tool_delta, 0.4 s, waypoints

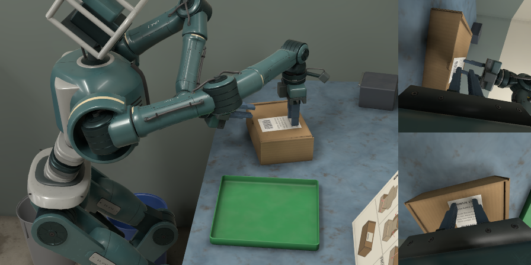R 237 951 1688, 1 100 0, 11 0 -99, 36. L 109 922 1686, 91 30 29, 30 -95 6, 16. Base. Camera 1040, -2 51 86, 100 4 0

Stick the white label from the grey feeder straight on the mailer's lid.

R496500493499499500501 L610526526535504502500 B500500500
